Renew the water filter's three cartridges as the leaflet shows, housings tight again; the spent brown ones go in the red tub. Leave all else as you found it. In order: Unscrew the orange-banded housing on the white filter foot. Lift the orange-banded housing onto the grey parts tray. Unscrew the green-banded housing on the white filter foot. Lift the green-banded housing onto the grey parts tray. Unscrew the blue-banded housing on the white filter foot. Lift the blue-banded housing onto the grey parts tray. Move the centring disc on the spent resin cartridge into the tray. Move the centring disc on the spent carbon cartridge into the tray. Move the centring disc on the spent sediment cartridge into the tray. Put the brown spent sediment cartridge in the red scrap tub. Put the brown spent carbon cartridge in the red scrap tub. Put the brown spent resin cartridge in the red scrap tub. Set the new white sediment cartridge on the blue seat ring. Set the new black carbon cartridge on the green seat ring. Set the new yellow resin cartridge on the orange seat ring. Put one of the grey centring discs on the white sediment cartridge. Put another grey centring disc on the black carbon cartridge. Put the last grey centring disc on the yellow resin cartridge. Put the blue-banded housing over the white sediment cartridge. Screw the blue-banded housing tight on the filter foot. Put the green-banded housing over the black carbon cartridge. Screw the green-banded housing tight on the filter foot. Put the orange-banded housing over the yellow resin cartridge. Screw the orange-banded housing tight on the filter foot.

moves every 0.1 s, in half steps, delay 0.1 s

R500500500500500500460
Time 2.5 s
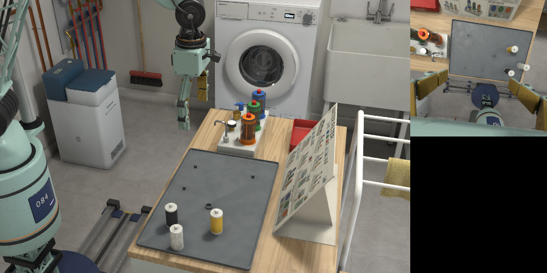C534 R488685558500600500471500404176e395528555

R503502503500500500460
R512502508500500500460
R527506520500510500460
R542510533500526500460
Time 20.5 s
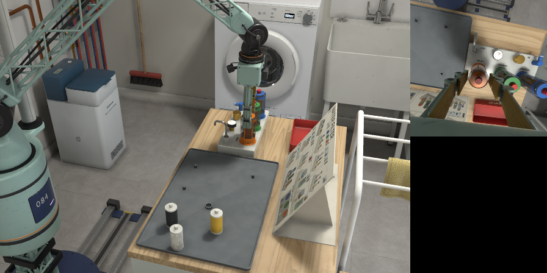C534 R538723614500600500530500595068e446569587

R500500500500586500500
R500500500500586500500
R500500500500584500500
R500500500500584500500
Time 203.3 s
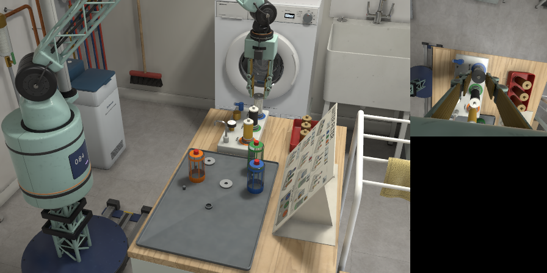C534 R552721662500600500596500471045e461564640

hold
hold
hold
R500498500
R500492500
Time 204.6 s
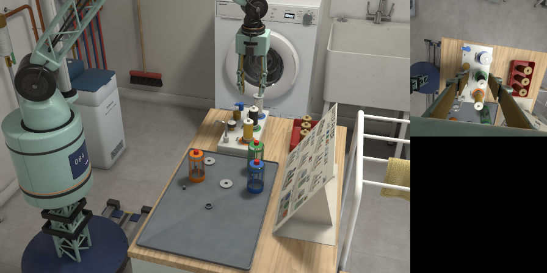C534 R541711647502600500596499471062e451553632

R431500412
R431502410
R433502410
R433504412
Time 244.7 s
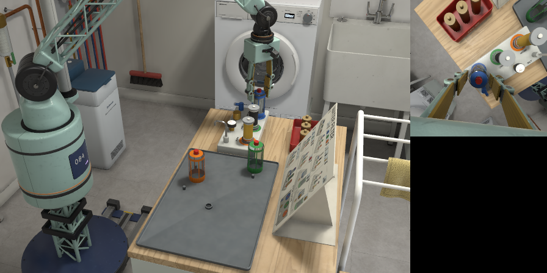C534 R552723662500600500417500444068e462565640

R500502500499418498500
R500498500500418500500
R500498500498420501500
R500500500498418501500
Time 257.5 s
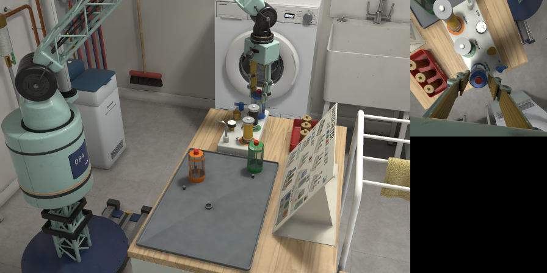C534 R552724662500600500439500579057e463566640

hold
hold
R500500500500500500500
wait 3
R500500500500500500517
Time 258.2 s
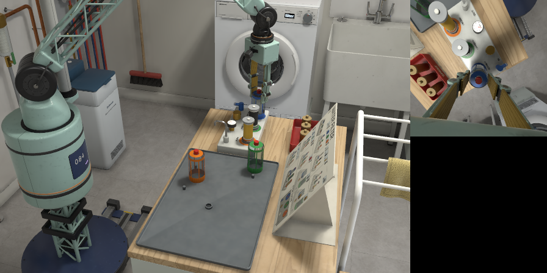C534 R552724662500600500443500582057e463566640

R500500500500502500500
R497500499500504500500
hold
hold
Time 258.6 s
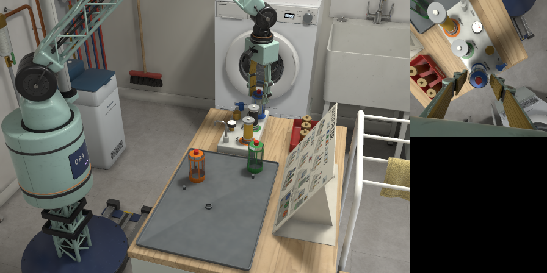C534 R552724662500600500445500583074e463566640

hold
R500498500
R500488500
R500474500
R500446500500486500500
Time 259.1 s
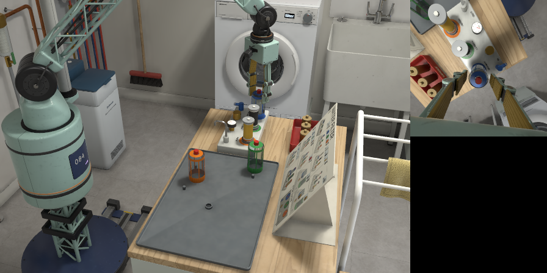C534 R552723662500600500445500583074e462565640

R500424500500468500500
R497424486500448500500
R495440468500434500500
R494466443499426503500
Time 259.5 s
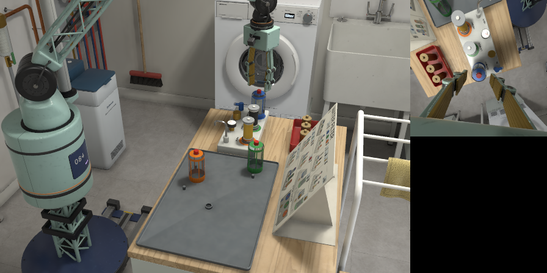C534 R552709661501600500425501566074e456559638

R491484422499426503500
R488500409499428503500
R486506405500430500500
R486506405500430500500
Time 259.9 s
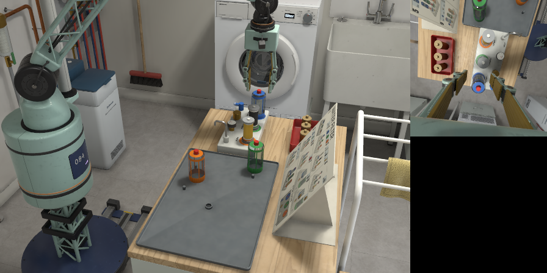C534 R550706644500600501402500518074e454555630

R486508405498430501500
R486512405496428501500
R486512405496428501500
R488512404497430499500
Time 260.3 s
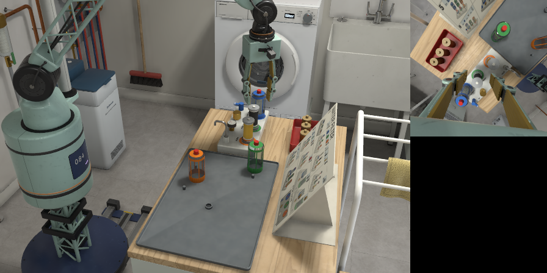C534 R547708625500600501405501467074e452553620

R488512404497430499500
R486512405498430501500
R487512407496430501500
R487514407496430500500
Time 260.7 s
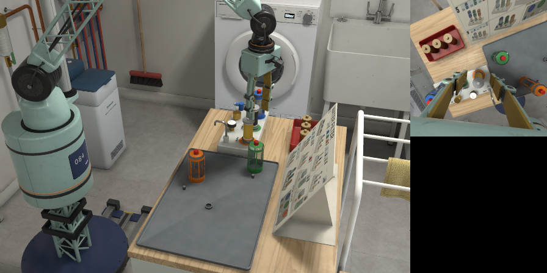C534 R545710605500600502433501425074e452552609

R486514409496430500500
R487520413497432499500
R490528427498442501500
R492532443496458501500
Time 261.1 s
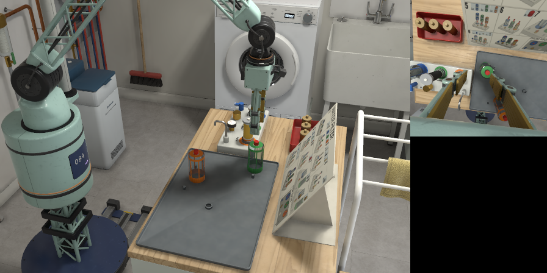C534 R543714587500600502477502403074e452553599

R497530469496478500500
R498522488
hold
R501504502498502501500
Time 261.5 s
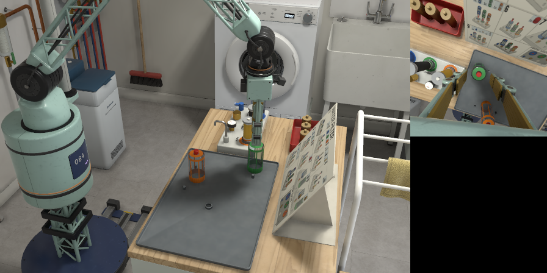C534 R542719581500600501492501400074e455556595

hold
R500500500
R500502500
R502510499
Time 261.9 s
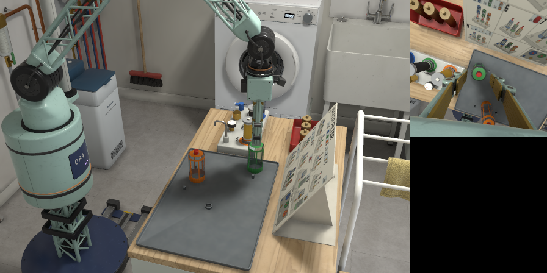C534 R542719581500600500491500400074e455556595

R502526499
R501542497
R501552497
R500548500
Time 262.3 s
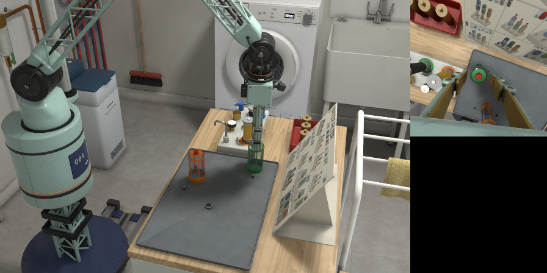C534 R542726581500600500491500400074e458559594

R499540503
R500526500
R500514500
R500506500
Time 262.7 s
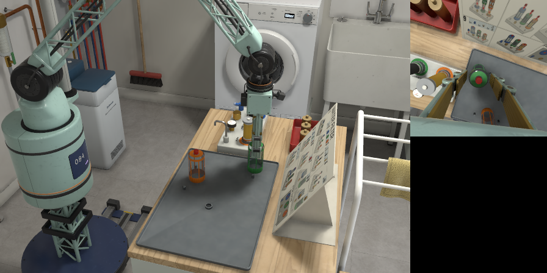C534 R542733581499600500491500400074e462563594

hold
hold
R500498500500500500474
hold
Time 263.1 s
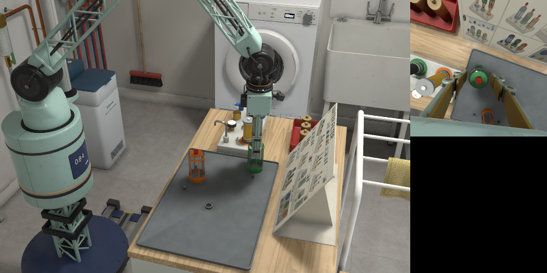C534 R542734581500600500491500400074e462563594

hold
hold
hold
hold
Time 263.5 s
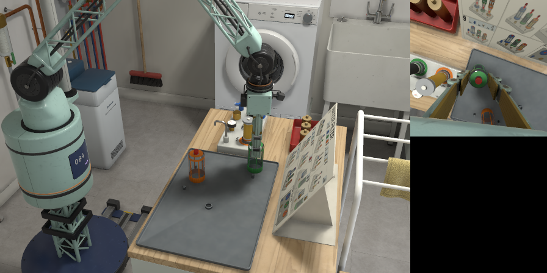C534 R542733581500600500491500400057e462563594

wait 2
R500494500
R500484500500496500500
R500464500500484500500
R501448504500466500500
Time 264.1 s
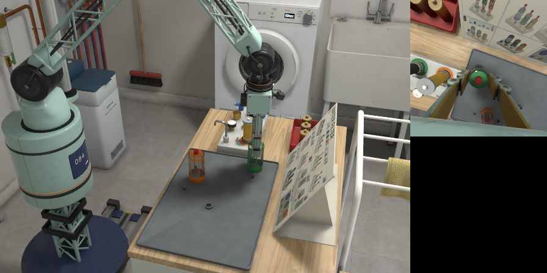C534 R542732581500600500492500400056e461562594

R501432515500444500500
R502426527500426500500
R502422535498418501500
R503426542498416501500
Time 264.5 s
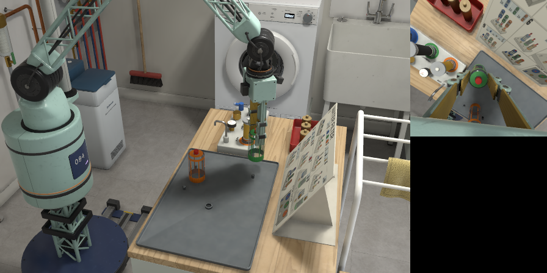C534 R542719584501600500528500404056e455556596

R502428546501416502500
R502428546501418502500
R505430547501418502500
R504434550501418502500
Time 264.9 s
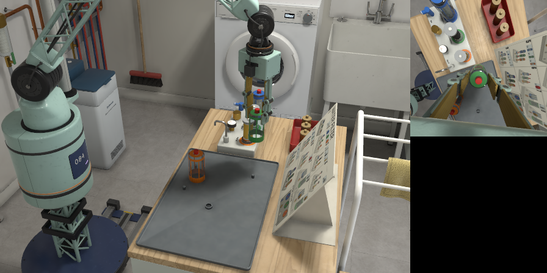C534 R543704592501600499578499437056e448549602

R505444549501418502500
R504458550501418502500
R504478558501416502500
R504490569502416499500
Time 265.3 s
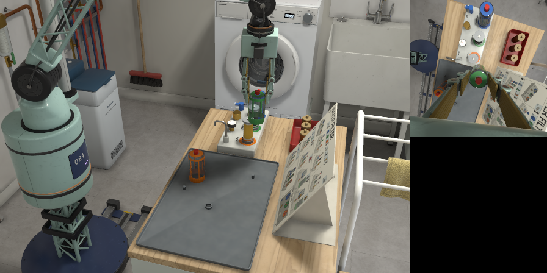C534 R543692603500600499600500492056e443545608

R506496579502418499500
R506498585502418499500
R506500585500418500500
R505504583502418499500
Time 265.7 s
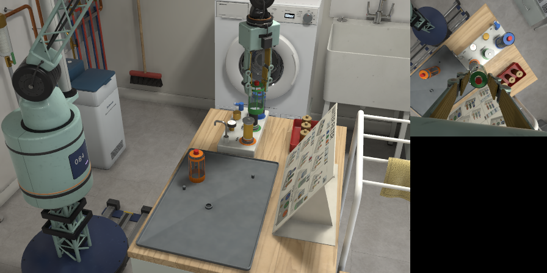C534 R544691618500600499586500550056e443545615

R506510574502416499500
R504514563503420501500
R502520546503434501500
R503524531502452499500
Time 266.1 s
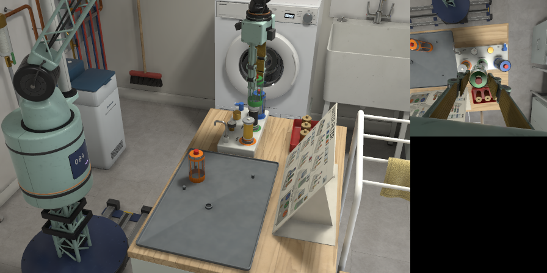C534 R545693634500600499543501590056e445547623

R502522516502474499500
R500514506
R498506501
R499502498
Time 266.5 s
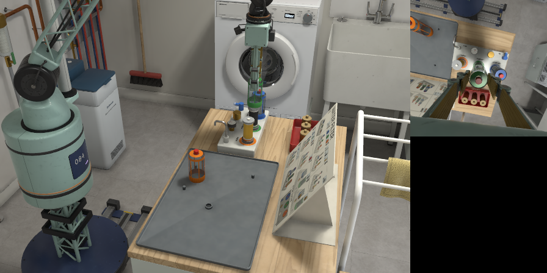C534 R545697638500600499522501598056e447549626

hold
hold
R500510500
R500524500
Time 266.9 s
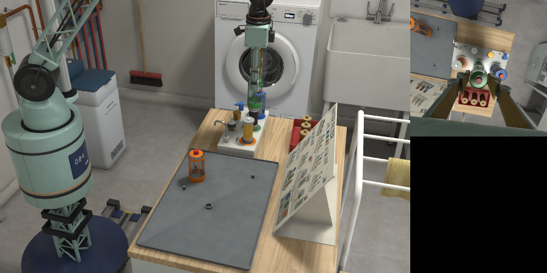C534 R545697638500600500522500598056e447549625

R500546500
R500560500
R500568500
R500562500
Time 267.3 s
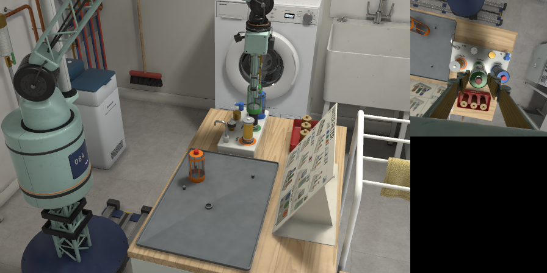C534 R545706638500600500522500598056e451552626

R498554501
R500546500
R500534500
R500528500
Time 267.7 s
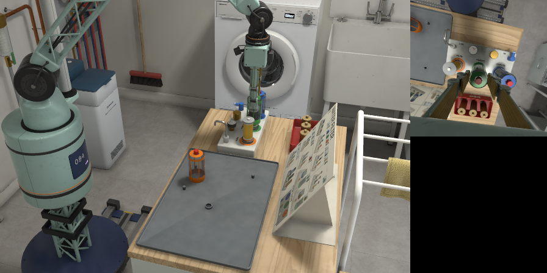C534 R545718638500600500522500598056e456557627

R500520500
R500512500
hold
hold
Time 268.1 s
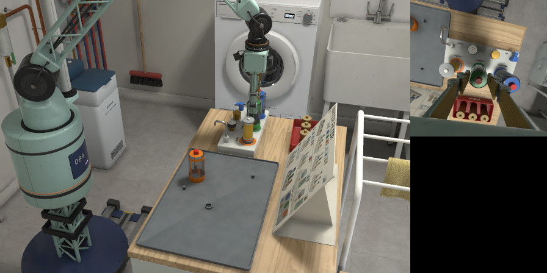C534 R545722638500600500522500598056e458558627

R500502500502516499500
R500502500502536499500
R500502500502560499500
R500502500502578499500
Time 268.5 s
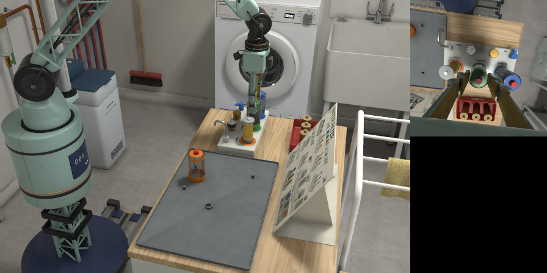C534 R545722638500600500533500594056e458558627

R500502500502586499500
R499502498502586499500
R499502498502586499500
R500502500502586499500
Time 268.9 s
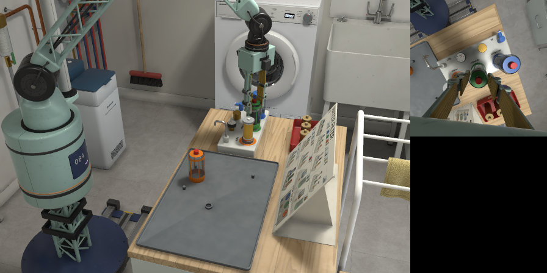C534 R545722638500600499579500561056e458559627

R500502500502586499500
R500502500502588499500
R499502498502588499500
R499502498501586497500
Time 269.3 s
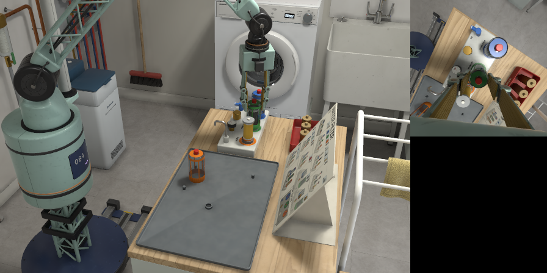C534 R545722638500600500600500503056e458559627

R500502500501586497500
R500502500499586498500
R500502500499586498500
R500502500499586498500
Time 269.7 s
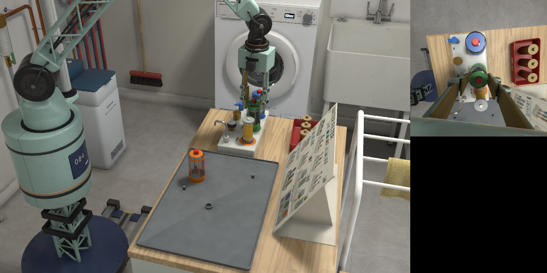C534 R545722638500600500583500445056e458559627

R500502500499588498500
R500502500500586500500
R500502500500586500500
R500502500500586500500
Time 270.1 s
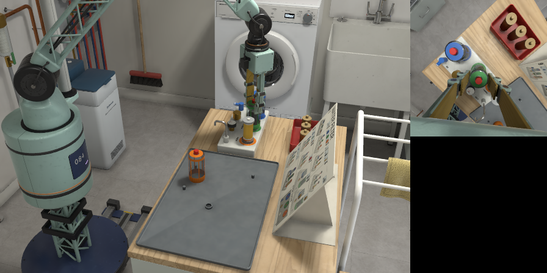C534 R545722638500600500535500406056e458559627

R500502500500586500500
R500502500500586500500
R500502500500586500500
R500502500500586500500
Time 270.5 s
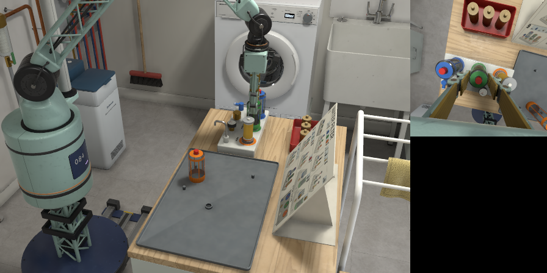C534 R545722638500600500474500404056e458559627

R500502500500584500500
R500502500500586500500
R500502500500586500500
R500502500500586500500
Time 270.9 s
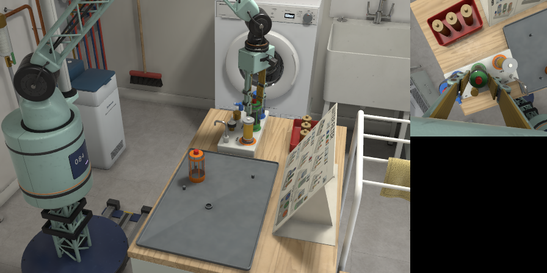C534 R545722638500600500423500437056e458559627

R500502500500586500500
R500502500500584500500
R500502500502584499500
R500502500502586499500
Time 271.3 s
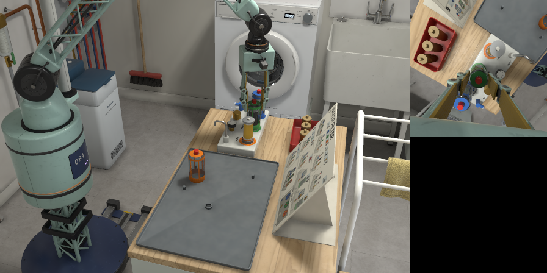C534 R545723638500600500400500494056e458559627

R500502500502586499500
R500502500500586500500
R500502500500586500500
R500502500500582500500
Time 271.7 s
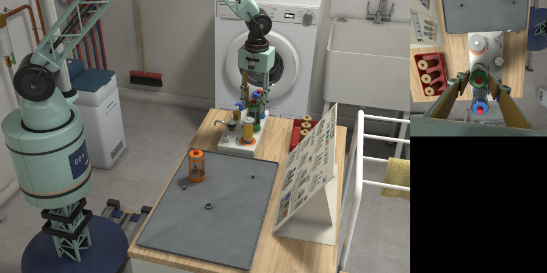C534 R545723638500600500415500553056e458559627

R500502500500568500500
R500502500500550500500
R500502500500526500500
R500502500500510500500
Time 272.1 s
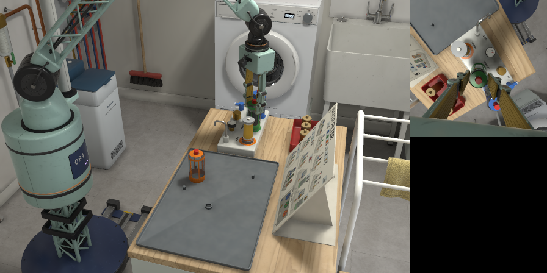C534 R545723638500600500451500587056e458559627

hold
hold
R500500500500500500500
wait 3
R500500500500498500511
R500502500500492500500
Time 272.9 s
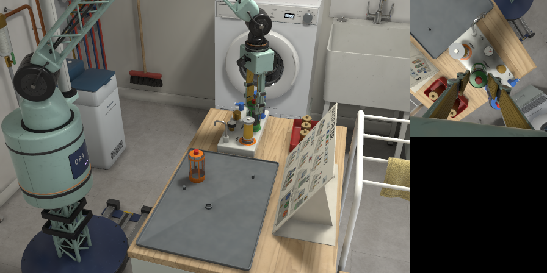C534 R545723638500600500455500589056e458559627

R500502500500480500500
R500500500500464500500
R500498500500444500500
R500498500500426500500
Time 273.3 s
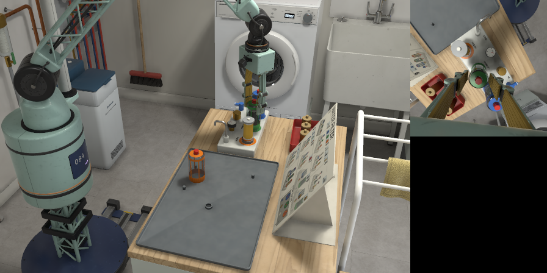C534 R545723638500600500443500582068e458559627

R500500500500418500500
R500500500500418500500
R500500500500418500500
R500500500500418500500
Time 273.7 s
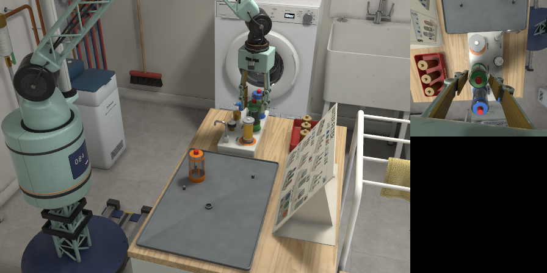C534 R545723638500600500408500540068e458559627

R500500500500418500500
R500500500500418500500
R500500500500420500500
R500500500500420500500
